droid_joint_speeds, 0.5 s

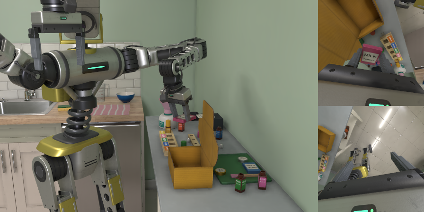R joints -5 130 39 111 -41 100 -139, 302 -268 1276, 0 0 -100, 0 -100 0, 110. L joints 104 53 -106 135 88 -101 -12, 311 242 1024, 2 35 -94, -100 6 0, 51. Torso joints 469. Base. Camera 994 -730 1366, -61 75 -25, 77 63 0

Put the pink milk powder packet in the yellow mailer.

[0.00, 0.01, 0.00, -0.01, 0.01, 0.01, 0.00, 0.00, -0.36, -0.41, -0.33, -0.25, -0.76, 0.46, -0.65, 0.57, -0.004, 0.000, 0.000, 0.000]
